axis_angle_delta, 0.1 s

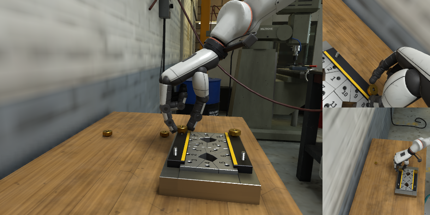R 569 11 75, 2 1 -100, 97 25 2, 13, tips 14 41 176, 33 88 178, 9 63 98, -14 59 88, -30 58 80. Base. Camera 520 618 243, 16 -97 -20, -99 -16 1

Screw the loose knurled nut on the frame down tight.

position: 0.0 0.0 0.0; gripper: 0.0; thumb: -0.9 1.0 0.0; index: 0.9 -0.9 0.0; middle: 0.0 0.0 0.0; ring: 0.0 0.0 -0.1; little: 0.0 0.0 0.0
